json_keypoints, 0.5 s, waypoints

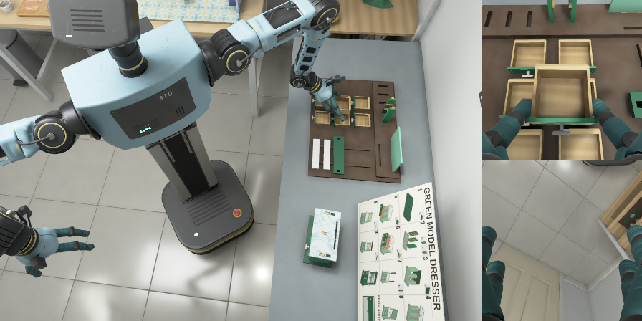R 314 -354 438, 0 0 -100, 0 100 0, 112, tips 19 -66 131, 19 66 131, -19 66 131, -19 -66 131. L 133 634 109, 44 63 -65, 82 -58 -1, 112, tips 19 92 115, 19 -92 115, -19 -35 132, -19 35 133. Base. Camera 673 15 1261, -40 13 -91, 46 88 -7
{"right": {"points": [314.4, -354.1, 558.3, 314.2, -420.0, 438.4, 314.1, -288.3, 438.3], "thumb": [18.6, -65.9, 131.2], "index": [18.6, 65.7, 131.2], "middle": [-18.6, 65.7, 131.2], "ring": [-18.6, -65.7, 131.2]}, "left": {"points": [81.2, 558.6, 186.4, 187.3, 595.8, 108.3, 79.6, 671.6, 109.2], "thumb": [18.8, 91.8, 115.4], "index": [18.6, -91.9, 115.3], "middle": [-18.6, -34.8, 132.5], "ring": [-18.6, 35.4, 132.6]}, "base": [0.0, 0.0, 0.000]}

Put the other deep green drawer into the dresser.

{"right": {"points": [314.0, -354.0, 558.5, 313.9, -419.8, 438.4, 313.8, -288.1, 438.5]}, "left": {"points": [166.9, 448.1, 185.7, 272.7, 487.0, 108.5, 164.8, 560.7, 108.3], "thumb": [18.8, 91.3, 115.9], "index": [18.6, -91.8, 115.8], "middle": [-18.6, -19.0, 130.2], "ring": [-18.6, 18.9, 130.3]}, "base": [-0.4, 0.3, 0.000]}
